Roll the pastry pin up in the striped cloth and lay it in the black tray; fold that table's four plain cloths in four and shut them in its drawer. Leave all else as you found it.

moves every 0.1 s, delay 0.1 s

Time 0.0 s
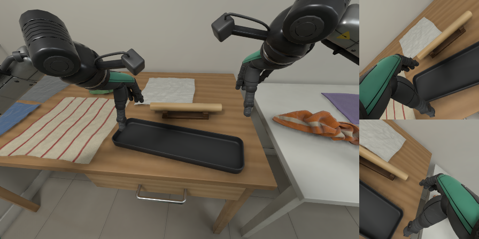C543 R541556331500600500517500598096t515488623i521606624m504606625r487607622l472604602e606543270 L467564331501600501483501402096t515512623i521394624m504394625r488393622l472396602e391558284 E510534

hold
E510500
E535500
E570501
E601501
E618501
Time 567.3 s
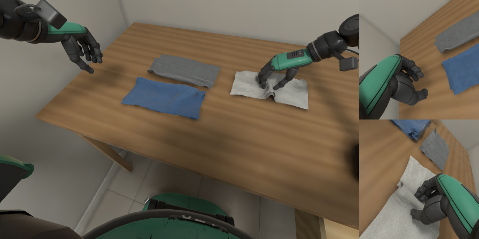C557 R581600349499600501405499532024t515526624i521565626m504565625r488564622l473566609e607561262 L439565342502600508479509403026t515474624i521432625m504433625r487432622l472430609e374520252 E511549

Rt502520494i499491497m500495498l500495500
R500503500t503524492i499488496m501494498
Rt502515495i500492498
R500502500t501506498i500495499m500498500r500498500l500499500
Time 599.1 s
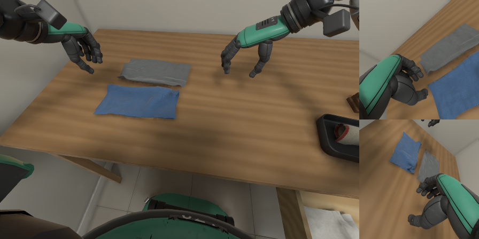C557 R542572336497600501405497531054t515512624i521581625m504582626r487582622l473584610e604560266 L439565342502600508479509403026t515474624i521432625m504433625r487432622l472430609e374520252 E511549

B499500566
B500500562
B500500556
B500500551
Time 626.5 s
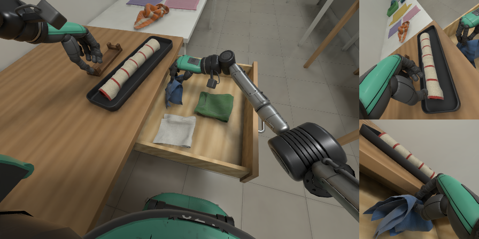C557 R493608370451585518420448529000t515539623i523551626m503553626r487547622l473549609e562576278 L439565342502600508479509403026t515474624i521432625m504433625r487432622l472430609e374520252 E511549

R510504497498499495500
R511504496499499495500
R512504495499499494500
R512504495498499494500
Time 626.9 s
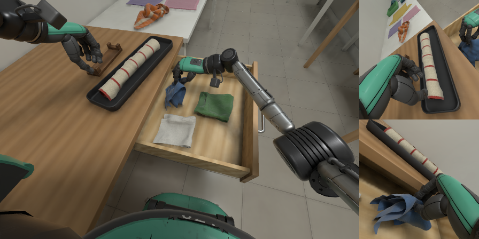C557 R498610369458589515416455529000t515539623i523551626m503553626r487547622l473549609e565576278 L439565342502600508479509403026t515474624i521432625m504433625r487432622l472430609e374520252 E511549

R512504496498500495500
R512505496498500495500
R512506496498499495500
R512506496498499495500
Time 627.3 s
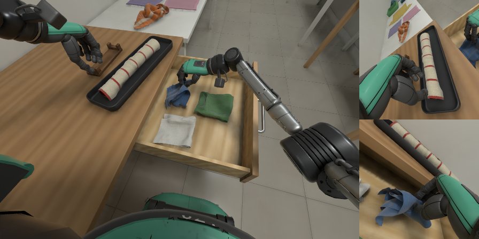C557 R503612367464593512412462530000t515539623i523551626m503553626r487547622l473549609e568576278 L439565342502600508479509403026t515474624i521432625m504433625r487432622l472430609e374520252 E511549

R512507496498499495500
R512507495499499495500
R511506496499500495500
R510506496498500496500
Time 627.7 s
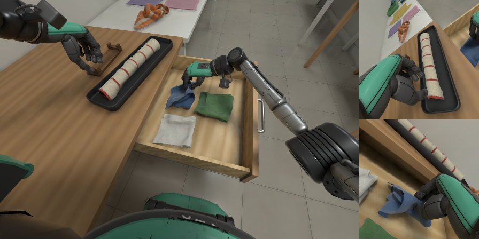C557 R508615365471595510410469530000t515539623i523551626m503553626r487547622l473549609e571576277 L439565342502600508479509403026t515474624i521432625m504433625r487432622l472430609e374520252 E511549

R509504497498499497500
R508504498499499497500
R505503498
R503502498500500498500
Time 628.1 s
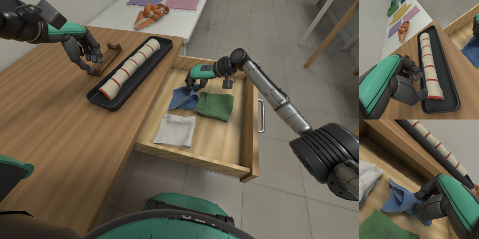C557 R512617364475596508408473529000t515539623i523551626m503553626r487547622l473549609e572576276 L439565342502600508479509403026t515474624i521432625m504433625r487432622l472430609e374520252 E511549

R502501499
hold
hold
hold
R499497500
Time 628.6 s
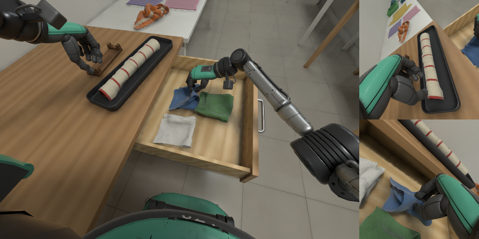C557 R512618364476597508408474529000t515539623i523551626m503553626r487547622l473549609e573576276 L439565342502600508479509403026t515474624i521432625m504433625r487432622l472430609e374520252 E511549

R498494500500500499500
R497492501499500499500
R497490501499500498500e502492505
R496486501499500498500
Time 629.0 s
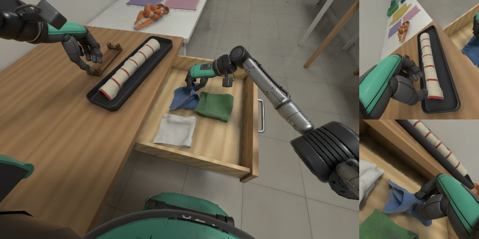C557 R511615364477597507407476530000t515539623i523551626m503553626r487547622l473549609e573574278 L439565342502600508479509403026t515474624i521432625m504433625r487432622l472430609e374520252 E511549

R495484501499500497500
R495482501499500497500
R496481501499500496500
R498480501499500496500
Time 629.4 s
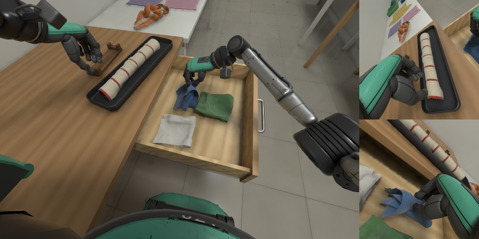C557 R510608365482598506407481530000t515539623i523551626m503553626r487547622l473549609e573570280 L439565342502600508479509403026t515474624i521432625m504433625r487432622l472430609e374520252 E511549

R500481500498500496500
R502481499498500496500
R504481498498500496500
R507482498499500495500
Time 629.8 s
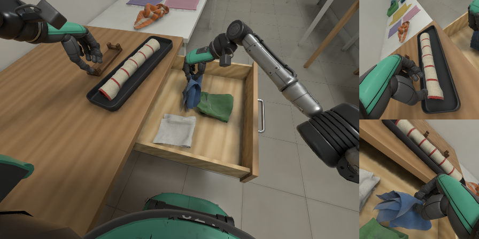C557 R511600364488599503406487530000t515539623i523551626m503553626r487547622l473549609e573566282 L439565342502600508479509403026t515474624i521432625m504433625r487432622l472430609e374520252 E511549

R509485497499500495500
R511488496499500496500
R513491496
R516494495499500499500
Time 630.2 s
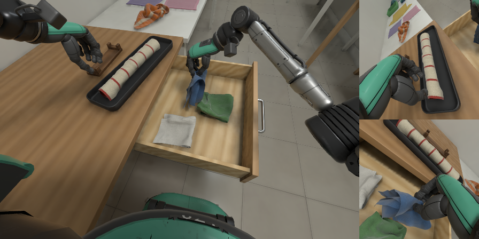C557 R515595363493600502405493530000t515539623i523551626m503553626r487547622l473549609e576563282 L439565342502600508479509403026t515474624i521432625m504433625r487432622l472430609e374520252 E511549

R517496494499500499500
R518498494
R518499494500500499500
R518500494
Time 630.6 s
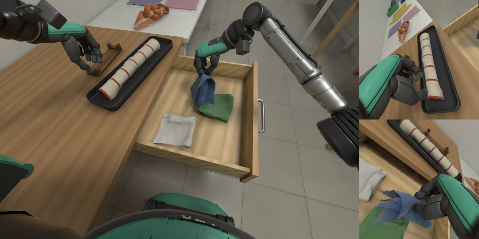C557 R523594360495600502405494531000t515539623i523551626m503553626r487547622l473549609e581564280 L439565342502600508479509403026t515474624i521432625m504433625r487432622l472430609e374520252 E511549

R517499495499500499500
R514499496499500499500
R511499496
R508499497500500499500
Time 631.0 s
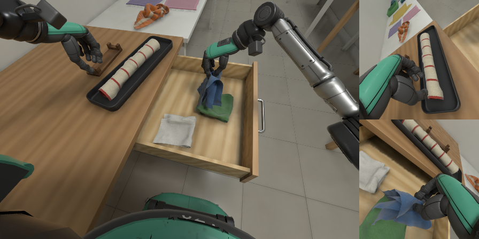C557 R529594358496600501405496531000t515539623i523551626m503553626r487547622l473549609e585564278 L439565342502600508479509403026t515474624i521432625m504433625r487432622l472430609e374520252 E511549

R507499498
hold
hold
hold
